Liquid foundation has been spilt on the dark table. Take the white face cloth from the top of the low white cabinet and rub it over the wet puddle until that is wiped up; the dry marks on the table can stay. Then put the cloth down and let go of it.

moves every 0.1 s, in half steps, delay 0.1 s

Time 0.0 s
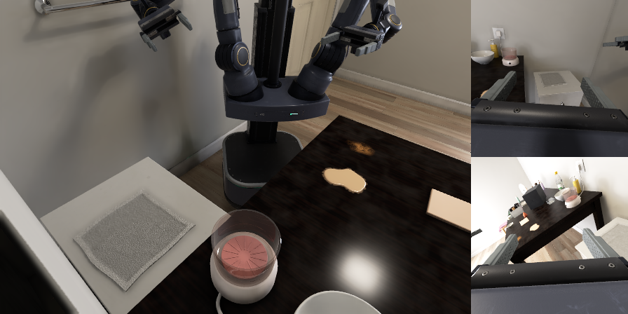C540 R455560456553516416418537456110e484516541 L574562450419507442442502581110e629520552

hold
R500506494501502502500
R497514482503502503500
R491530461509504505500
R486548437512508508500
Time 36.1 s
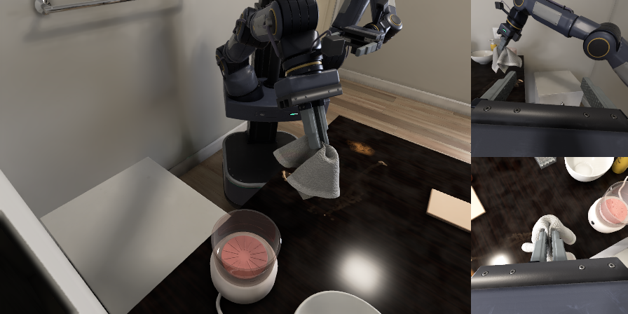C540 R539576350525580445409499458008e514553456 L574562449419507442442502581110e629521552

hold
hold
hold
hold
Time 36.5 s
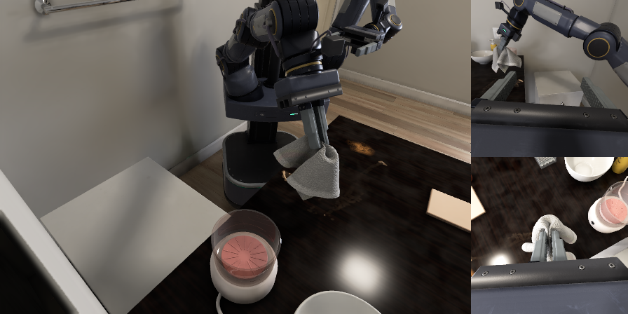C540 R539576350525580445409499458008e514553456 L574562449419507442442502581110e629521552

hold
hold
hold
hold
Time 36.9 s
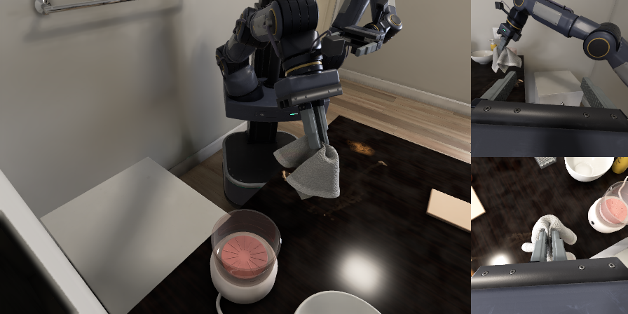C540 R539576350525580445409499458008e514553456 L574562449419507442442502581110e629521552

hold
hold
hold
hold
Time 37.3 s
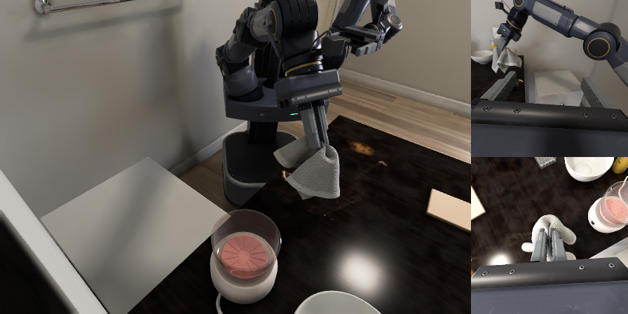C540 R539576350525580445409499458008e514553456 L574562449419507442442502581110e629521552

hold
R493498520500502500500
R484498541
R476496565500502500500
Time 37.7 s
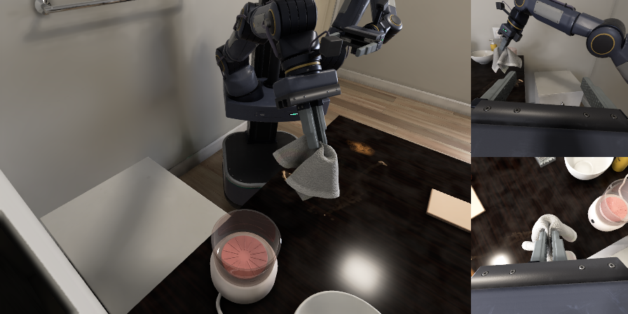C540 R538576352525580445409499458008e514550458 L574562449419507442442502581110e629521552

R470502578503502501500
R469518585
R472538577504502500500
R478564560
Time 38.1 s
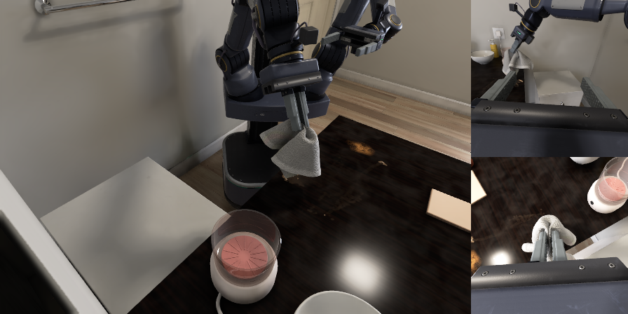C540 R533578367524580445409499458008e513531475 L574562449419507442442502581110e629521552

R490580536
R498594516
R503592503
R503586497
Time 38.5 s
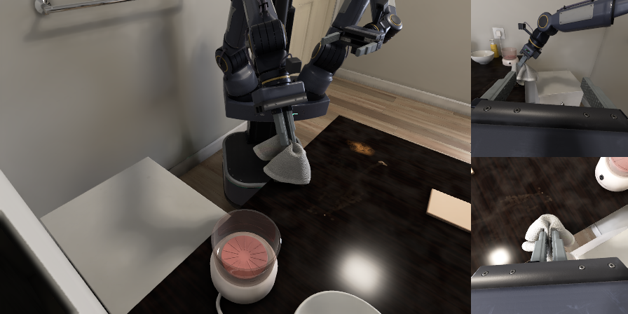C540 R531595374524581447409500459008e511527481 L574562449419507442442502581110e629521552

R504578499
R502560499
R502538499
R500516500
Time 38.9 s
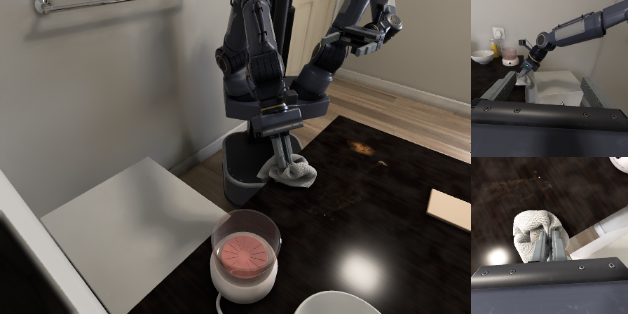C540 R532610373524581446409500459008e511530476 L574562449419507442442502581110e628521552

hold
hold
R498504501
R498508501
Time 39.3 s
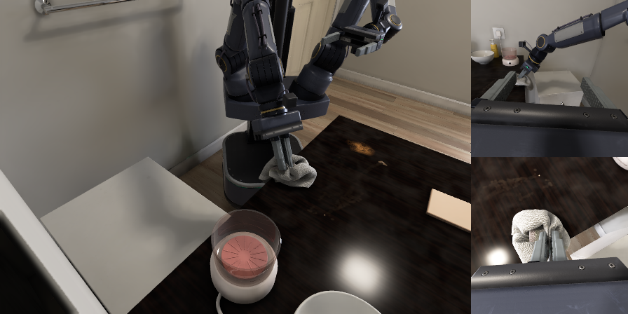C540 R532611373524581446409500459008e511531475 L574562449419507442442502581110e629520552

R499510503
R499510503
R498510501
R495512498
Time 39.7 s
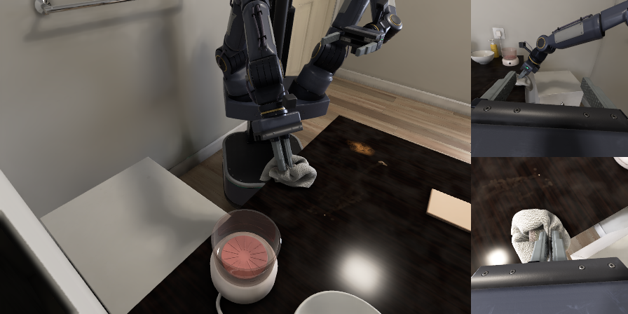C540 R532611373524581446409500459008e511531475 L574562449419507442442502581110e629520552

R493512494
R493514492
hold
R502514506
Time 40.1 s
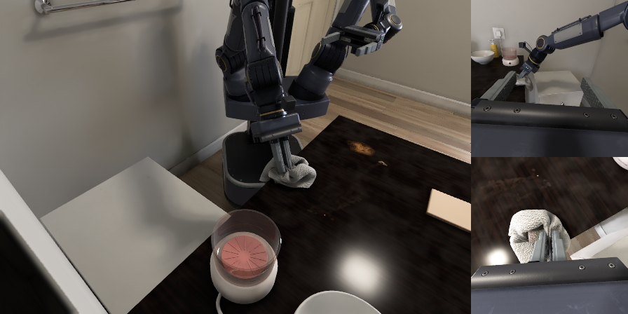C540 R532612372525580446409500459008e511532474 L575562450419507442442502581110e628520552

R508514514
R514514520
R518514523
R514516518
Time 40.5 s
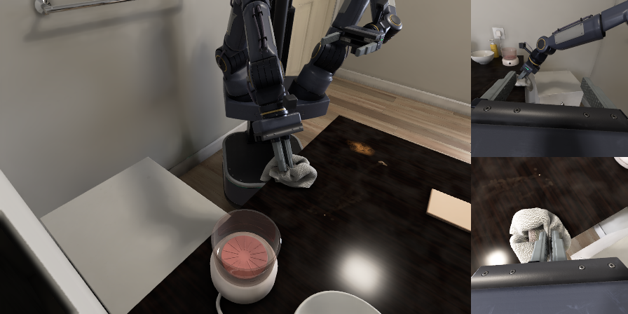C540 R533612373524580445409499459008e512531475 L574562449419507442442502581110e629520552

R509516507
R503516497
R497516488
R492516480
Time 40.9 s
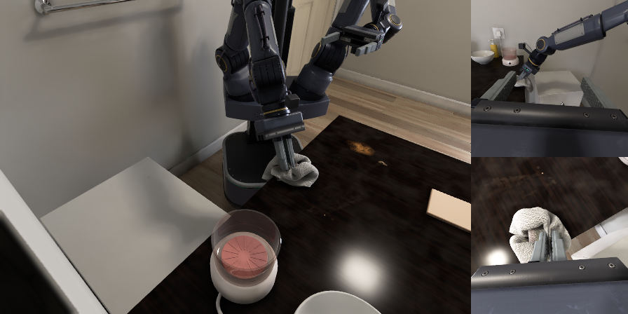C540 R534612374524580446409500459008e512531476 L574562450419507442442502581110e628520552

R489516477
R495516481
R503516490
R511516502
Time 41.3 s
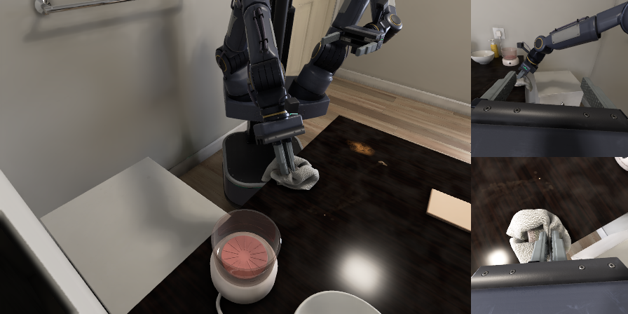C540 R533612370525580446409500459008e512533473 L575562450419507442442502581110e629520552

R518516512
R527516519
R528516523
R530516522
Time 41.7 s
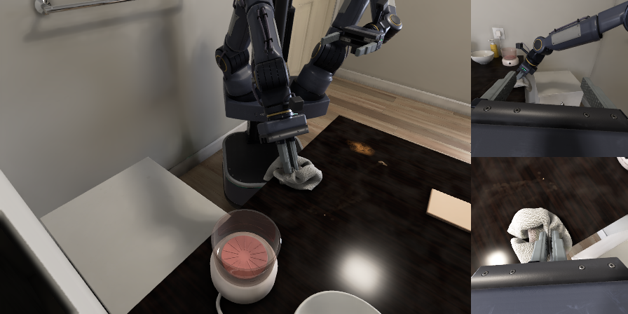C540 R536612372524580445409499459008e514532474 L574562449419507442442502581110e629520552

R529516519
R529516508
R528516494
R524516484
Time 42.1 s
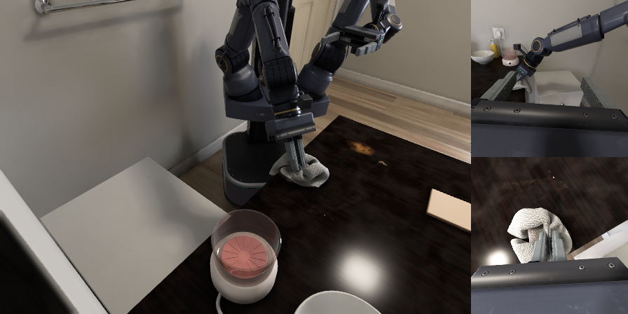C540 R541612373524580445409499459008e517532476 L574562450419507442442502581110e628520552

R520516479
R516516481
R511516485
R507516491
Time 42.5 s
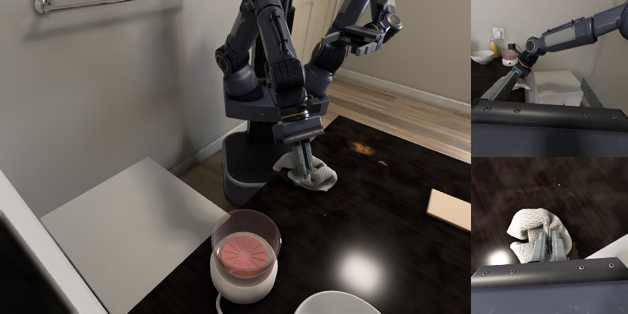C540 R545612370524581446409500459008e520535473 L574562450419507442442502581110e629520552

hold
hold
hold
R499486496500500500500
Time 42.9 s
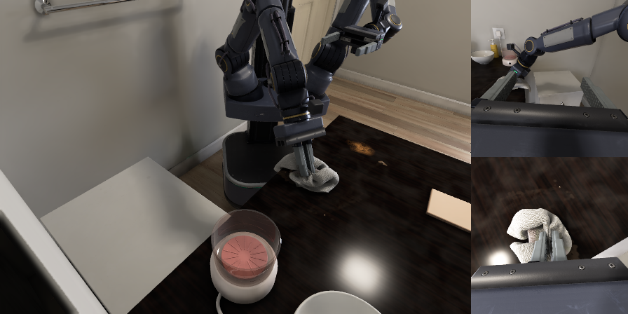C540 R545612369524580446409500459008e520536472 L574562450419507442442502581110e629520552

R498468490
R495444483
R495426481500500500500
R491410476
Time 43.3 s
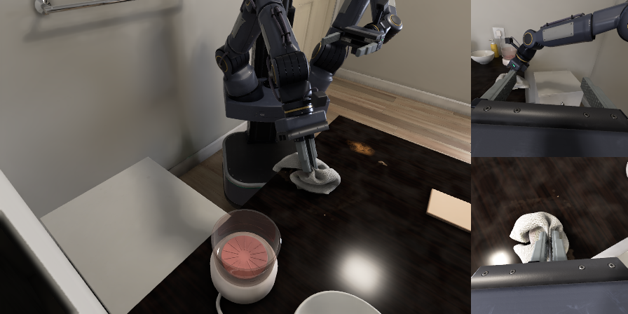C540 R545604366524581446409500459008e520536473 L575562449419507442442502581110e629521552

R488414470497500499500
R487416462
R486422458
R484430453499500498500
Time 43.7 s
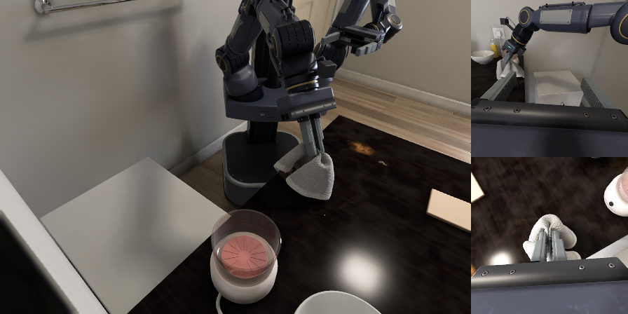C540 R543587359525580445409500458008e519537470 L574562449419507442442502581110e629521552

R486444454497498499500
R490458463
R493474477
hold
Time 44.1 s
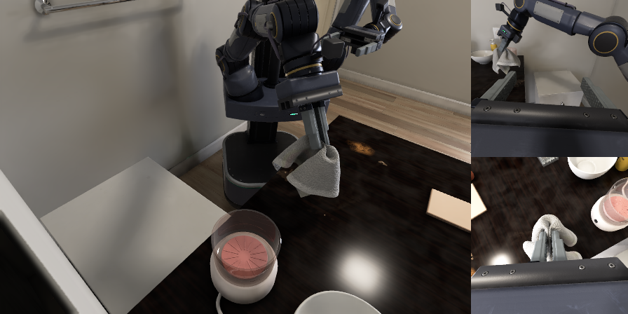C540 R540577351526580445410500457008e515548459 L574562449419507442442502581110e629521552

R497494497
hold
hold
hold
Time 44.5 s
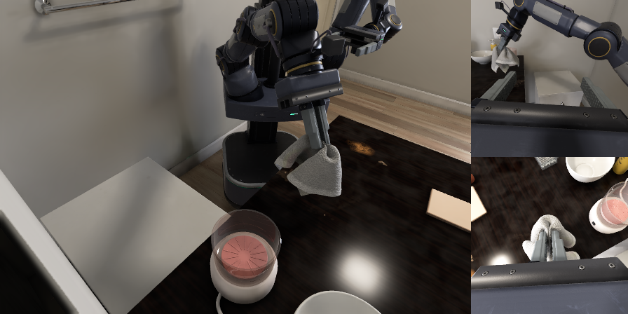C540 R540576350526579445410500457008e514552456 L574562449419507442442502581110e629521552

hold
hold
R499512503
R499530503
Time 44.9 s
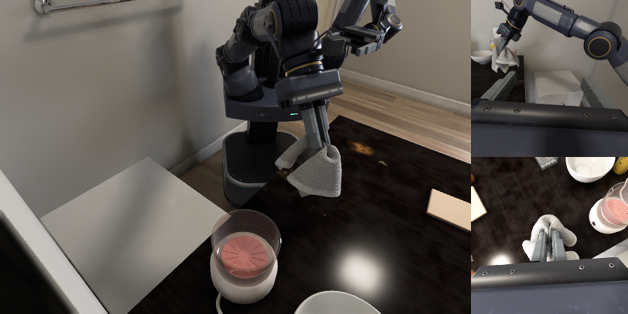C540 R540576350526579445410500457008e514552457 L574562449419507442442502581110e629521552

R500550504
R500560504
R499568503499502498500
R499570503
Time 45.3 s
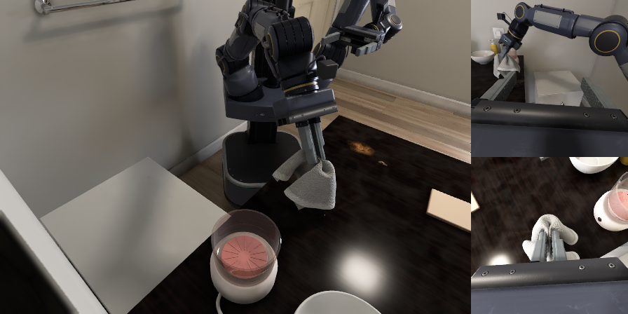C540 R540587350526579445410500457008e516548460 L574562449419507442442502581110e629521552

R498570505
R498568505
R499564503
R499558503
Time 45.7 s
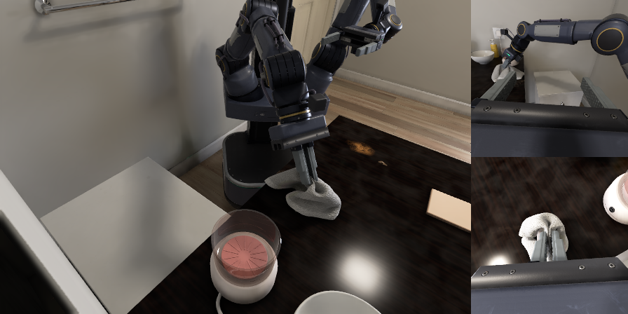C540 R540602350526579445409500458008e517547461 L574562449419507442442502581110e629521552

R499542503
R499526503
R499512503
hold
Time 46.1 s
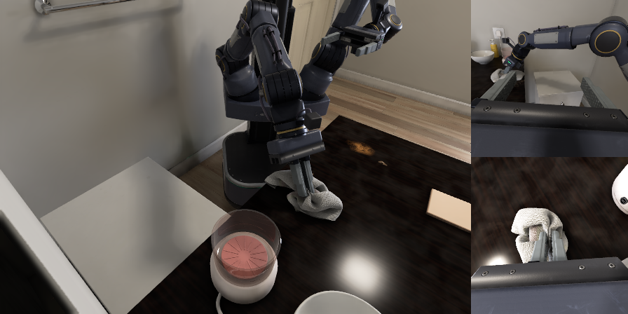C540 R540610351526579444409500458008e517548460 L574562449419507442442502581110e629521552

hold
hold
R498500501500500500530
hold
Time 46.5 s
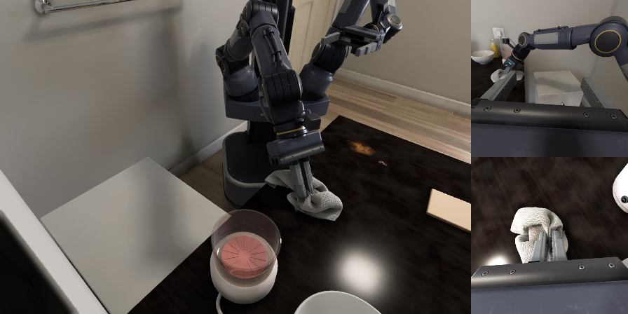C540 R540610351526579444409500458008e517548460 L574562449419507442442502581110e629521552

hold
hold
hold
hold
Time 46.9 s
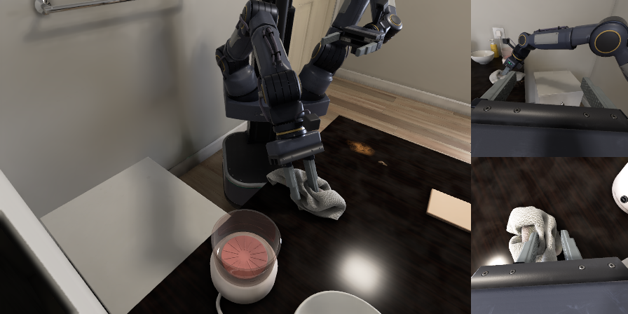C540 R539610351526579444409500458038e517548460 L574562449419507442442502581110e629521552

R501498502500500500540
R501488502500500500540
R499474503500500500540
R498452505500500500540
